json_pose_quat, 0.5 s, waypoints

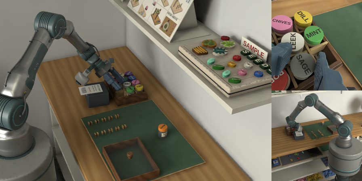R 669 -127 75, 9 -70 -71, -99 -13 0, 45. Base. Camera -811 -1006 1201, 74 39 -56, 47 -88 1
{"arm": {"position": [0.669, -0.127, 0.075], "rotation": [0.254, 0.695, -0.609, 0.286], "gripper": 0.045}, "base": [0.000, 0.000, 0.000]}

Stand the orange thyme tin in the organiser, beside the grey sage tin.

{"arm": {"position": [0.644, -0.171, 0.118], "rotation": [0.251, 0.701, -0.602, 0.289], "gripper": 0.044}}
